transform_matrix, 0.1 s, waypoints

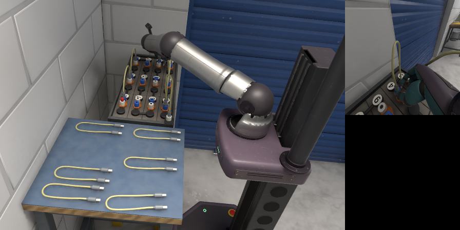R 410 -688 81, 26 -60 -76, -91 -40 1, 11, tips 15 28 124, 15 66 125, 6 44 72, -10 40 65, -22 40 57. Base. Camera 331 763 792, -1 -79 -61, -99 -5 9
matrix: 0.310 -0.915 0.259 0.410 -0.693 -0.404 -0.597 -0.688 0.651 0.005 -0.759 0.081; gripper: 0.011; thumb: 0.015 0.028 0.124; index: 0.015 0.066 0.125; middle: 0.006 0.044 0.072; ring: -0.010 0.040 0.065; little: -0.022 0.040 0.057
base: 0.000 0.000 0.000

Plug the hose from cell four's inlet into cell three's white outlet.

matrix: 0.313 -0.912 0.264 0.400 -0.698 -0.410 -0.587 -0.682 0.644 0.000 -0.765 0.086; gripper: 0.013; index: 0.015 0.065 0.125; ring: -0.010 0.040 0.066; little: -0.022 0.040 0.059
base: 0.000 0.000 -0.001
